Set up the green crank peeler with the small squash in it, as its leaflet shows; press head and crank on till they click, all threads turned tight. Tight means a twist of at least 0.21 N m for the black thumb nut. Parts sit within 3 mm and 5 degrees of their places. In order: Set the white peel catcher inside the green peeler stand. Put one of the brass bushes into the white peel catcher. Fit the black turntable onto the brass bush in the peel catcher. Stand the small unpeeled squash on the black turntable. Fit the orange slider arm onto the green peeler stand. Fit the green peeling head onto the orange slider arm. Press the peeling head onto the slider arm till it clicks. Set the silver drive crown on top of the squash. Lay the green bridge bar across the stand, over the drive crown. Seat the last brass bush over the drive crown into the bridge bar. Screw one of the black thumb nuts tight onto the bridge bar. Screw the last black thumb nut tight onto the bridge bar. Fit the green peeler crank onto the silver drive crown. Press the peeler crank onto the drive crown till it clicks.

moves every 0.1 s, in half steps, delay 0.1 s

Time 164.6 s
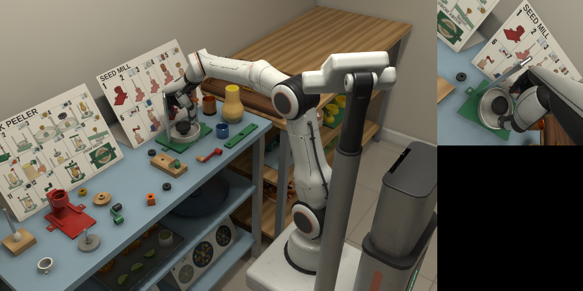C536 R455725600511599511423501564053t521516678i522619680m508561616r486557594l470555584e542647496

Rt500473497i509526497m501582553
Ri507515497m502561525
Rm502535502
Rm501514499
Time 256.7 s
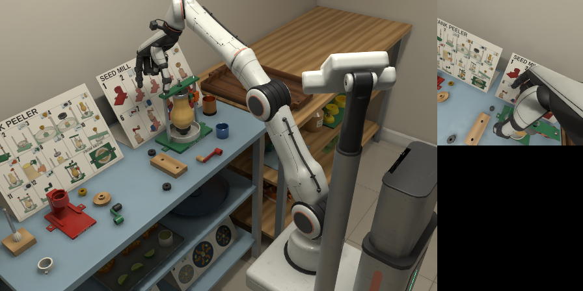C536 R436680581497595468424519562086t525495677i521643678m509562605r486557593l470555585e526659513

hold
hold
R510494490t500506502i500498501
R520490477499500502500t500512501i500493501
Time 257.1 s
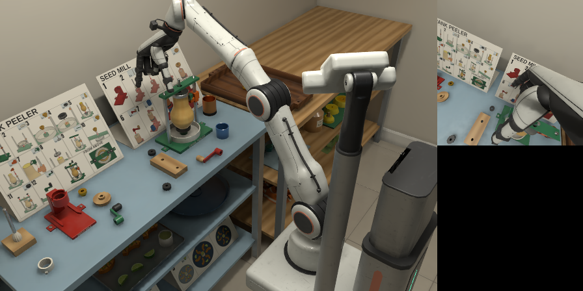C536 R436680581497595468424519562099t521484675i522646677m509562605r486557593l470555585e526659513

R536480459499498504500t500516501i500488501
R551474446499498504500i500488500
R562468434498498506500t500510500i500489500
R564466428496498505500t500512500i500488500
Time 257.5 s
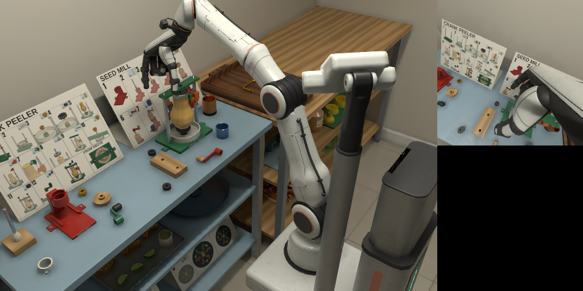C536 R444676571495594467423517561075t521501677i522632678m509562605r486557593l470555585e535651503

R561466423496498505500t500513500i500487500
R554466415496496505500t500511500i500488500
R531468408495496506500t500510500i500488500
R505472406495496506500t500509500i500488500
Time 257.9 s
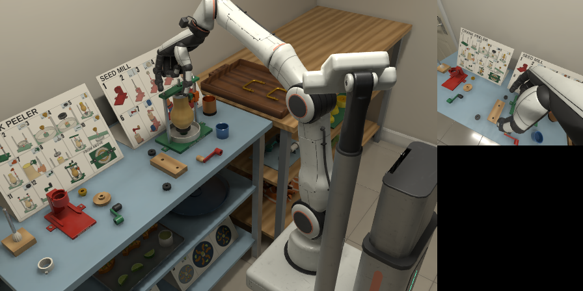C536 R456669554490593465421514560053t521515677i522617678m509562605r486557593l470555585e549643486

R470482410495496506500t500509500i500488500
R445490421495496506500t500509500i500488500
R426500432495496506500t500510500i500495500
R418508443495498506500t500509500i500495500
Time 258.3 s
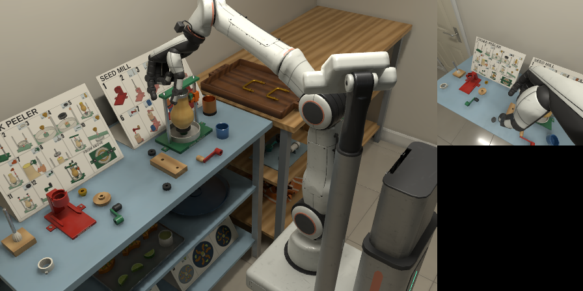C536 R448666535486591462419512557034t521527677i522602678m509562605r486557593l470555585e556642477

R412524454495498506500t500502499i500495499l501500499
R415538463496498509500t500501500i500498500l501500500
R420554477494500511500t500502500i500498500
R426566489496500509500t501509499i501493499m500500498r500501498l500501498
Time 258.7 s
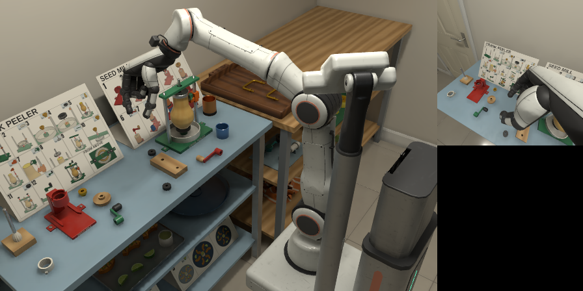C536 R427674525483589459417509555027t521532677i522599678m509562605r486557593l470555585e550643480

R433576502496500509500t500501500i499500500m499500501r500500501l500501500
R439582511496500509500t500499500i499502500l500500501
R444584518496500509500t499497501l500499501
R444588518497500508500
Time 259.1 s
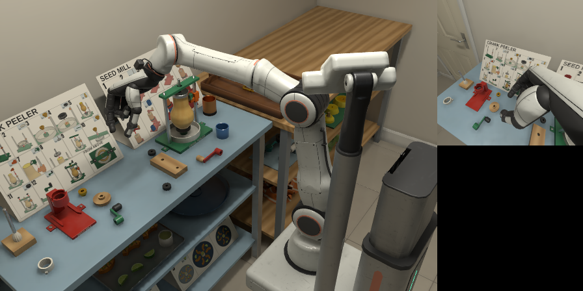C536 R414689525479587456416507554024t522534676i522598678m509562606r486557594l470556585e545644483

R444588518497500508500
R444588518498500509500l501500500
R446588519498502509500
R447586517497502508500
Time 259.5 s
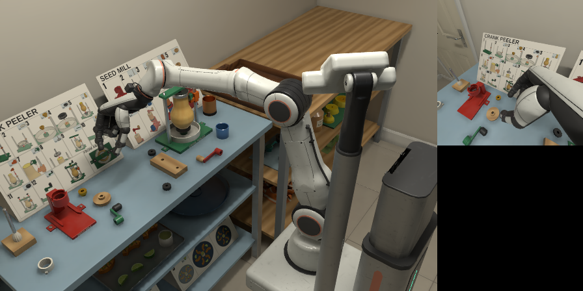C536 R401708528477585453415505552025t521534677i522598678m508562606r486557594l470555585e535647489

R447588517497500508500
R447586517497500508500
R450580517498502509500
R455570516498502509500
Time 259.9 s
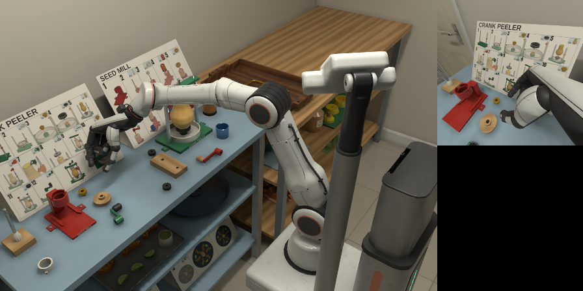C536 R389727532474583451414503551025t521534677i522598678m508562606r486557594l470555585e524652496

R469550512
R481532508
R494512505500500503500
hold
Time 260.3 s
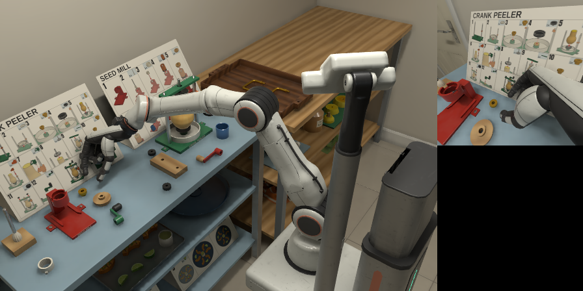C536 R383737533471582450414501551025t521534677i522598678m508562606r486557594l470555585e517657500

R502498501
hold
R501498498
R497500490
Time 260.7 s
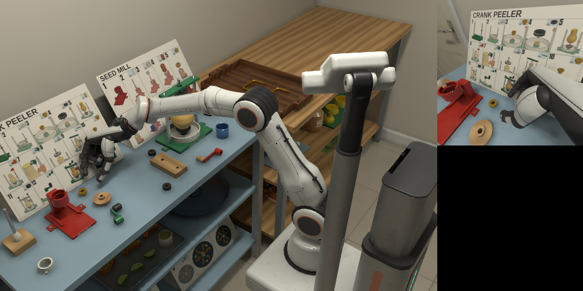C536 R383737534471582450414501551025t521534677i522598678m508562606r486557594l470555585e516658500

R490504480
R482508467
R477512460
R477514460
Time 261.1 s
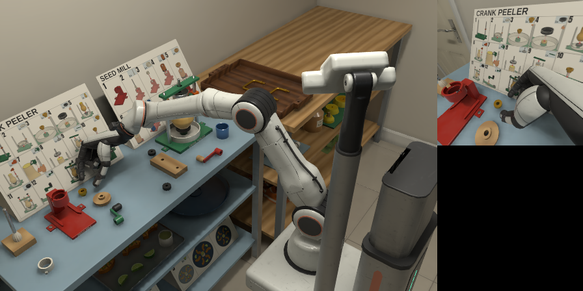C536 R379739528471582450414501551025t521534677i522598678m508562606r486557594l470555585e515658499

R484516471t500504500i500498500
R490518480t500506500i500496500
R496518489t500506500
R499510494t500506500i500496500
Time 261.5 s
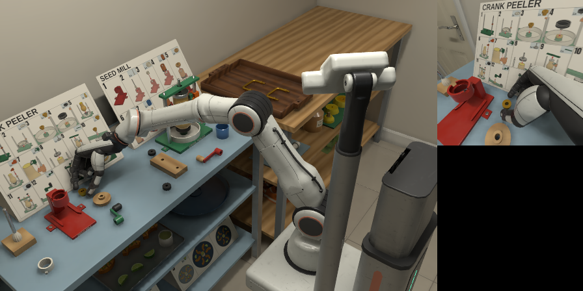C536 R376743522471582450414501551020t521538677i522596678m508562606r486557594l470555585e513659497

Rt500505500i500496500
Rt500505500i500496500
R503498500t499505500i499495500
Rt499506500i499495500
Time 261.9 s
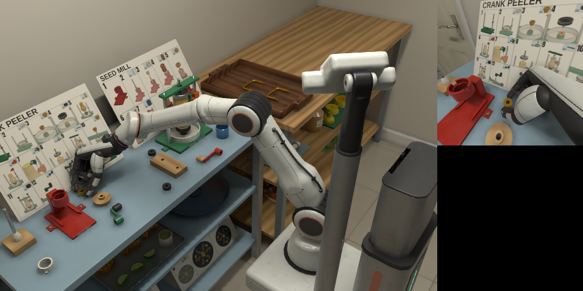C536 R375744522471582450414501551012t522544677i522592678m508562606r486557594l470555585e512659497

Rt499501500i499499500
Rt500505498i501495498m500500499r500501499l500500499
Rt500510496i501490497m500499495r500500496l501500496
Rt501511496i502489497
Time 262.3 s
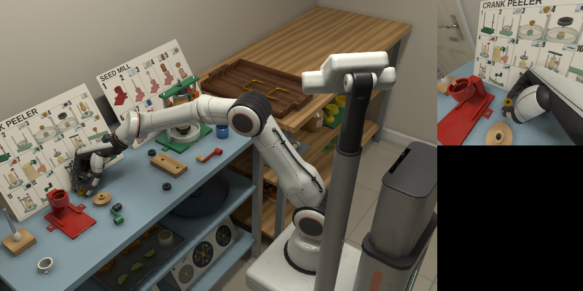C536 R375744522471582450414501551009t522546677i522590678m509562604r486557593l470555583e512659497

Rt500507498i500494499m500500495r500500496l501501496
Rt500505499i500496499m500500495r500500496l501501496
Rr500500496
Rm500500496r500501496l500501497
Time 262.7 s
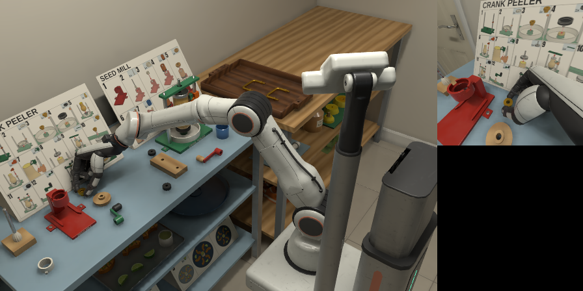C536 R375744522471582450414501551009t521546676i521590678m509562599r486557588l470556579e512659497

R502496501t501505499m500500496r500501497l500501497
hold
Rm500501497r500502498l500501498
hold
hold
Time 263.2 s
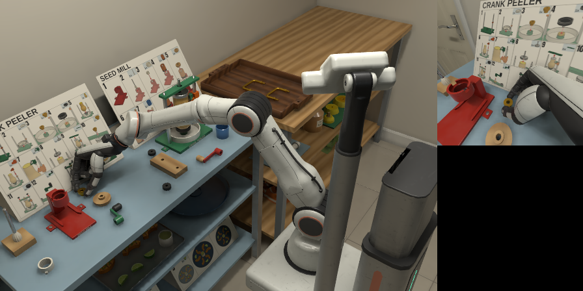C536 R375744522471582450414501551009t521546676i521591678m509563593r486558584l469558575e512659497

R503486502
R505472504
R510458513
R518450526500502500500
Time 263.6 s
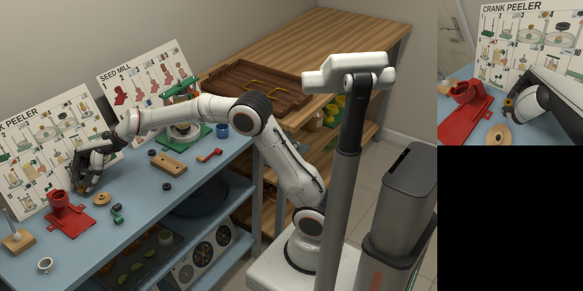C536 R376740523471582450414501551010t521546676i521591678m509563593r486559583l469558575e513659497

R531440546501504498500i501494499r499501499
R543434560501504498500i501495499
R548432566500504500500t501506498i501494498m500500499
R547432568500506500500t501507498i501492498m500500498r500501498l500501499
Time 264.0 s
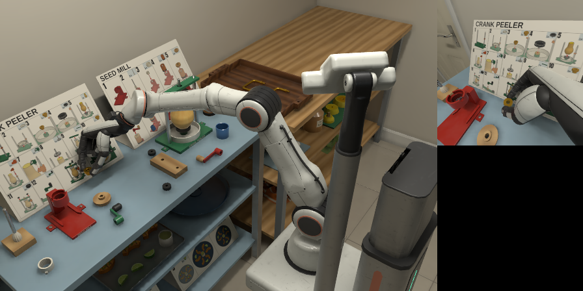C536 R383728533470582452416501554010t521546676i522591678m509563593r486560583l469558575e518656498

R547432568500506500500t501509498i501491498m500501497r500501497l500501498
R547430568500504500500t501510498i501490498
R547432568500504500500t501511497i501489497r500501498
R549432567498504499500t502511497i502488496
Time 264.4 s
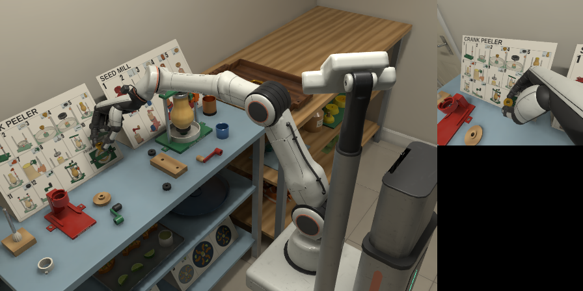C536 R392713548467582453418500558009t521547676i522590678m509564590r486560580l469559573e524654500

R551434566498506499500t502512497i502487496
R553438565500506500500m500500499
R559438565500504500500
R564444561501504498500
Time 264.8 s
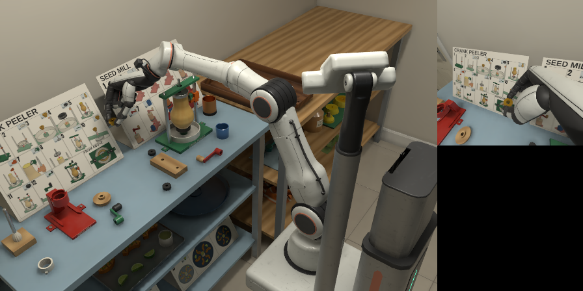C536 R403699563465582454421501561009t521547676i522589678m509564589r486561580l469559573e528653503

R570448560501506498500
R575452557500506500500
R579456555500504500500
R583458553500504500500
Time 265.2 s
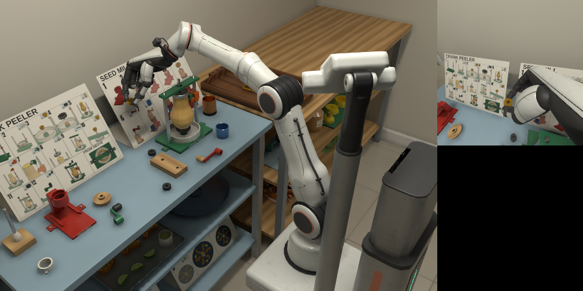C536 R419688576463582456424501565009t521547676i522589678m509564589r486561580l469559573e533652506

R583462550500504500500
R584464551500504500500
R584464551498504499500
R583464550500506497500
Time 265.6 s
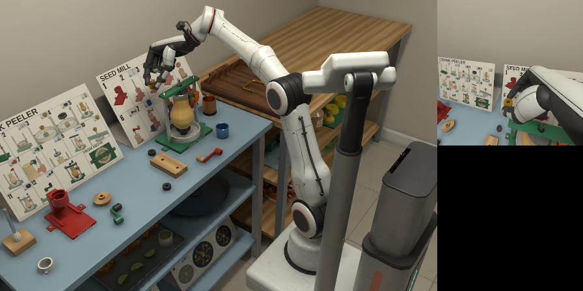C536 R439679589461582457427500568009t521547676i522589678m509564589r486561580l469559573e540652509

R579466547
R573472543500504500500
R556492535
R537512521
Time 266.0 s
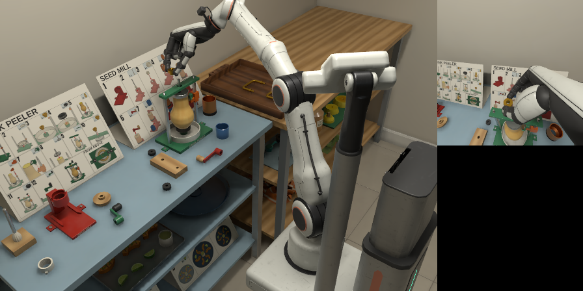C536 R453673598459582459430500571009t521547676i522589678m509564589r486561580l469559573e543652512

R518524509
R507524500t503511497i501490497
R501514498501502498500t503507499i501494499
Rt502505499i500495499m500500501r500500501
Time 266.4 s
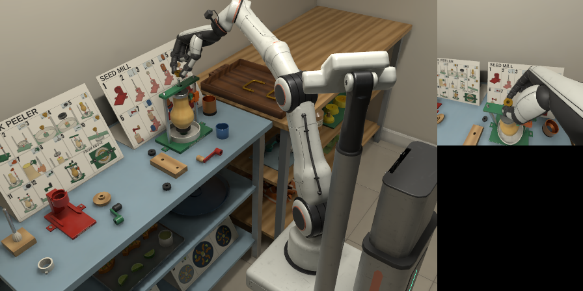C536 R457678601459582459430501571009t522547676i522590678m509564589r486561580l469559573e545652512

Rt502506499i501494499m500499502l501499501
Rt501505499m500499503r500499502
Rl501499502
Rm500500502
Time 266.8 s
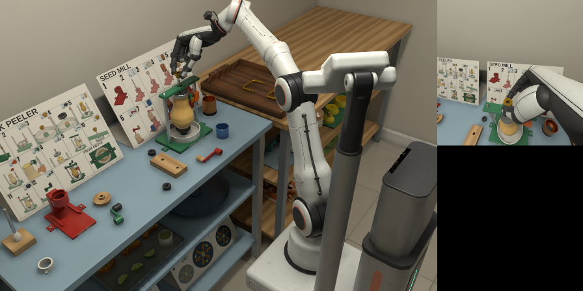C536 R457679601459582459430501572009t523546677i522590678m509563591r486560581l469558573e545652512

R501498496
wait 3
R502498497
hold
R504496498
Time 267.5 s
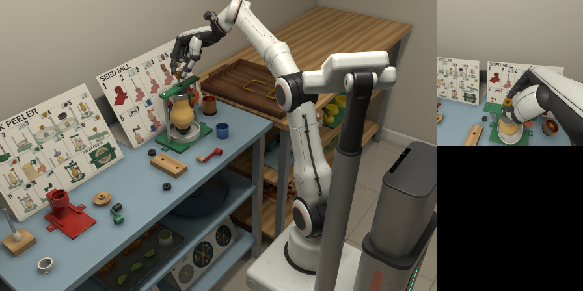C536 R457679600460582459430501572009t523546677i522590678m509563592r486560582l469558575e545652512

hold
hold
hold
R502504497
R502510497
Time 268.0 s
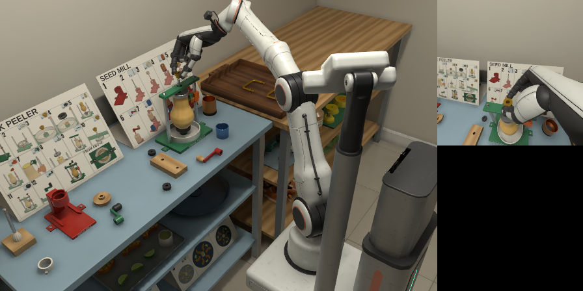C536 R457679600460582459430501572009t523546677i522590678m509563592r486560582l469558575e545652511

R501514498499500502500
R501514498t500506498
R503518500
R502518501
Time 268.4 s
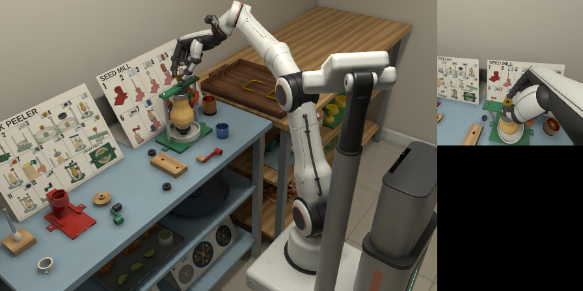C536 R457683600459581459430501571009t522546677i522590678m509563592r486560582l469558575e545651511

R502516501
R501514498
R501508498
hold
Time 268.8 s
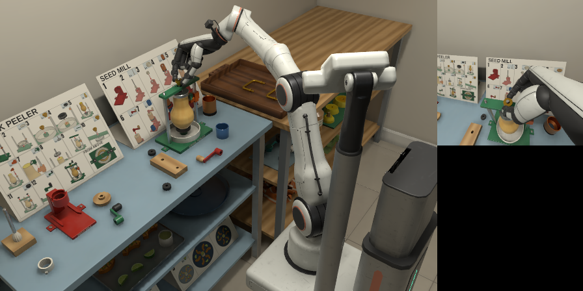C536 R457686601459581459430501572009t522546676i522590678m509563592r486560582l469558575e546651511

hold
hold
R502502497
R504506498
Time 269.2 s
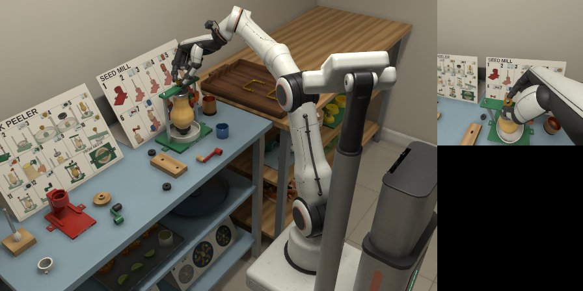C536 R457686601459581459430501572009t522546676i522590678m509563592r486560582l469558575e546651511

R504508498
R501506498
hold
Ri501493498
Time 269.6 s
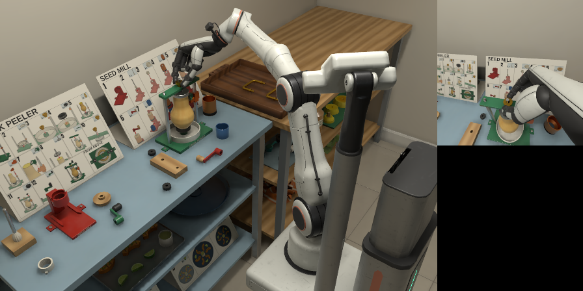C536 R457688601459581459430501572009t522547676i522590678m509563592r486560582l469558575e546651510

Rt500507499i501491498m500501499l500500499
Rt500508498i501490497m500501498r499501498l500501499
Rt500510498i501489497l500501498
R501506498t500511497i502487496
R502510497t500509498i501490498
Rt500503499i501497499l500500501
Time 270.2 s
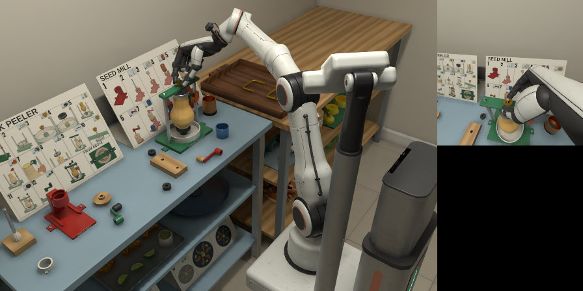C536 R457688601459581459430501572009t523547677i522590678m509564590r485561580l469559573e546651510

Rt500499500i500501500r500500501
R501504498t499498500i500501500
Rt499497500i499502500
Rt500497500i500503500
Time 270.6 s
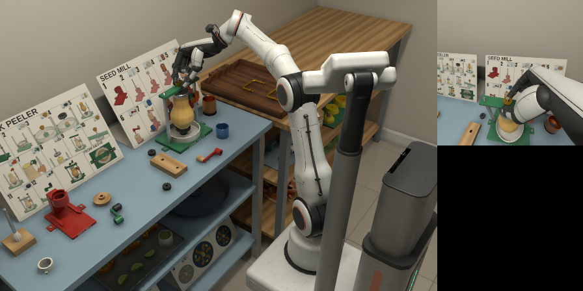C536 R457689601459581459430501572011t523546677i522591678m509564590r485561581l468559574e546651510

Rt500493500i500506500m500499503r500499502l501499501
Rt499494500i500505500m500501505r501497504l500499502
Rt499495500m500498510r500499504l502497505
Ri499499500m500498510r500499503l501499504
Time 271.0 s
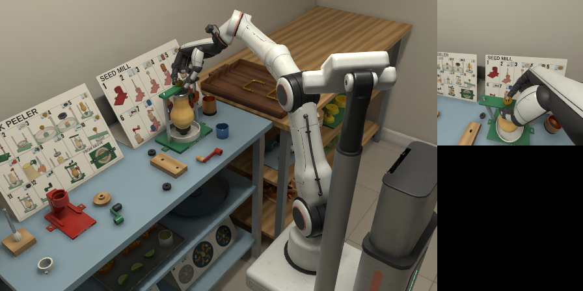C536 R457690601459581459430501572019t522540677i522597678m509563593r486559583l468558575e546651510

R501496498t499497500i499499500m499499508r500497505l502497505
R501490498i500499500m500499504r500497505l501498504
R503482500m500500503r500498504l501498504
R506470502r500500503
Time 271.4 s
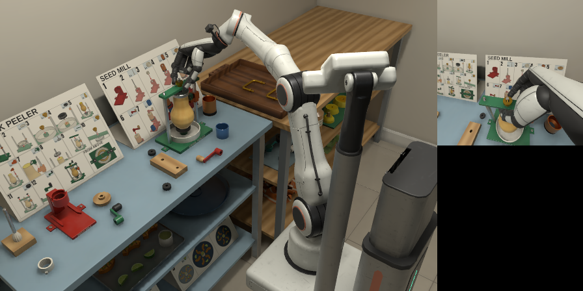C536 R457689601459581459430501572022t521536677i521597678m509561603r486556589l470555581e546651510

R509462504l500501502
R516460509r500501502
R521464516r500501502l500501502
R520474517
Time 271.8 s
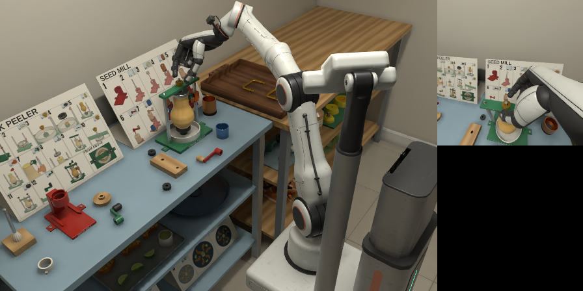C536 R459682602459582459430501572023t521536677i522597678m509561605r486556592l470555584e546652512

R513484510
R505492504
R503496500
hold
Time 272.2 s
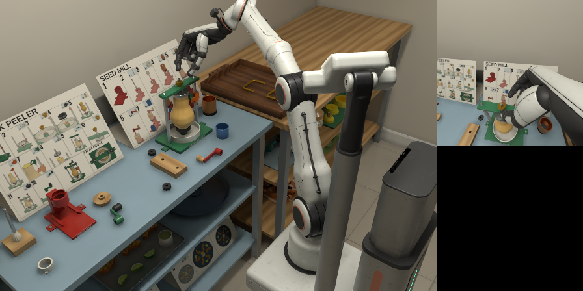C536 R462678605459581459430501572023t521536677i522597678m509561605r486557594l470555585e546654516

hold
R496502492t500499500i500501500
R490508487
R485518484
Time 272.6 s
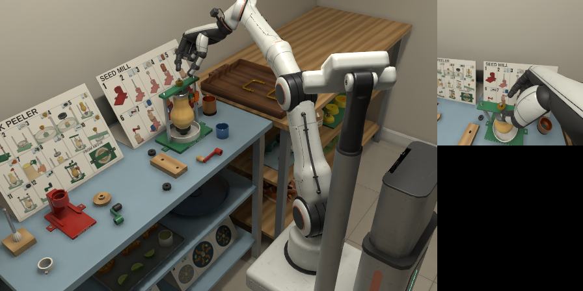C536 R461678605459581459430501572023t521535677i522598678m509561605r486557594l470555585e546654515

R480524483
R484526485
R491524488t500503500i499497500
R498520493t500505500i499495500
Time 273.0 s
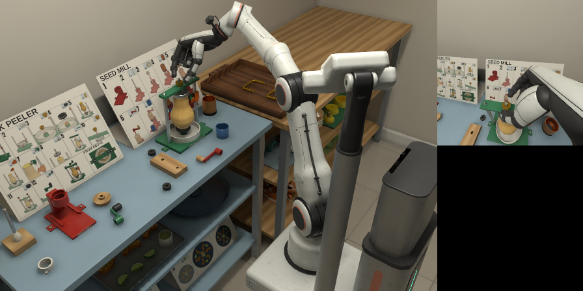C536 R457684602459581459430501571024t521535677i522598678m509561605r486557594l470555585e545652512

R498516496t500505500i500495500
R500508497t500505500i500494500
Rt500504500i500494500
Rt500504500i500494500
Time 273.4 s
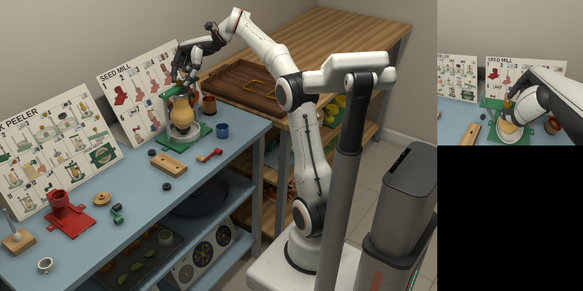C536 R457688601459581459430501571016t521540677i522593678m509561605r486557594l470555585e545652511

Rt500504500i501494500
Rt500504500i501493500
Rt500502499i501496499
Rt501507498i501492497m500501498r500501497l501500497
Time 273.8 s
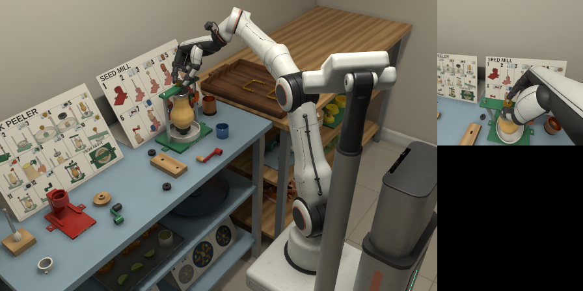C536 R457687601459581459430501572010t521543677i522588679m509561605r486557594l470555585e545651511

Rt501512497i502488496m500499495r500500496l501501496
Rt501513496m500500495r500500496
Rt501514496i501488496m500500495r500500496l501501496
Rm500500495r500500496
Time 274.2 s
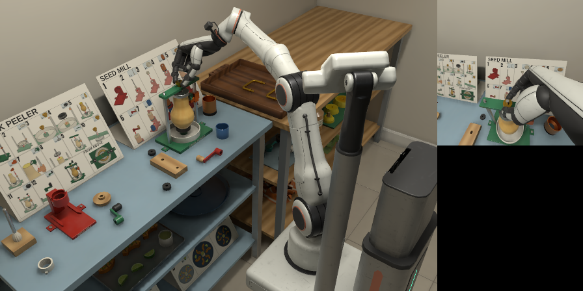C536 R457687601459581459430501572009t521544677i523586678m509561601r486557590l470556581e545651511

R501494498i502487496r500500496l501501497
R501490498t502512497m500500496r500501496l500501497
R502490497m500500496r500501496l500501497
hold
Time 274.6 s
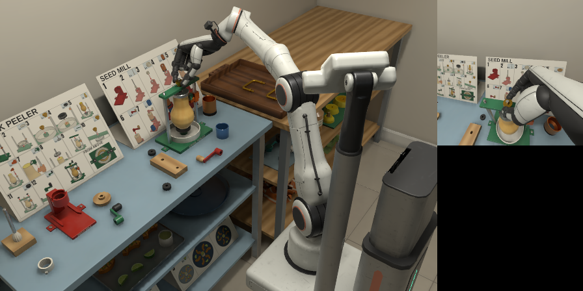C536 R457687601459581459430501572008t521544676i522586678m510561596r486557585l470557577e545652511

Rm500500496r499501496l500501497
R501498498
Rm500501497l500501497
R501498498m500502498r500502499
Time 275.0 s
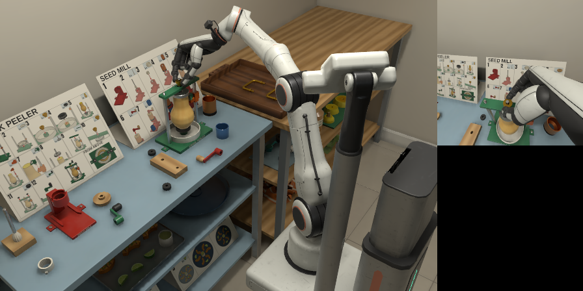C536 R457686601459581459430501572009t521544676i523586678m510562591r486558581l469559573e545652511

R500498500
hold
Rr499502499
hold
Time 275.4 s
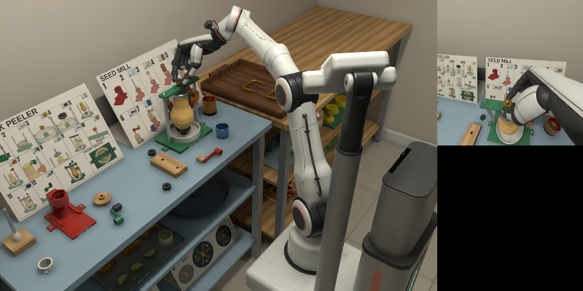C536 R456686601459581459430501572010t521544676i523586678m510564589r486560580l469559572e545652511

hold
R501502498
R501508496t503513497
R501510496500500503500
R501506498
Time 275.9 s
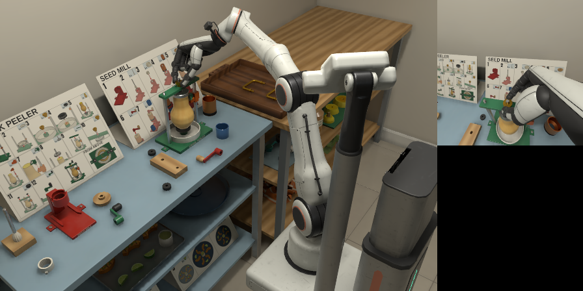C536 R456688601459581459430501571010t522544676i523586678m510564589r485561579l469559572e545652511

R503504500500500500500
hold
hold
hold
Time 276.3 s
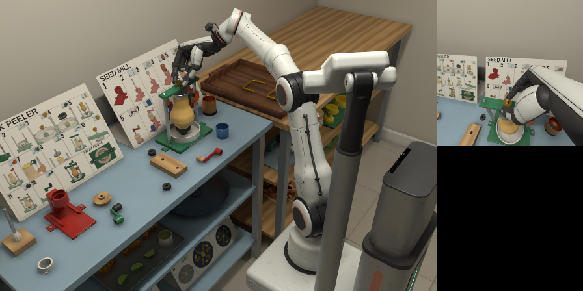C536 R456688601458581459430500571009t523545676i523587678m510564589r485561579l469559572e545651511

R501498498
R501494498
R501490498
R501488498
hold
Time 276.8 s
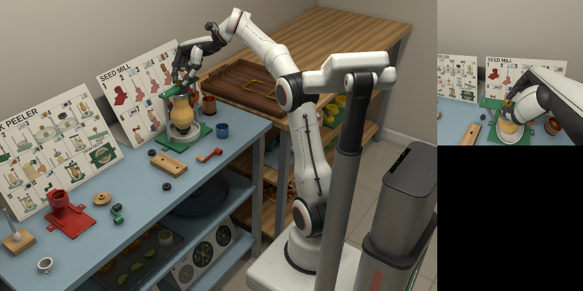C536 R456687601459581459430501571010t523544677i523586678m510564589r485561579l469559572e545652511

hold
hold
R503502500502500501500
R503508500
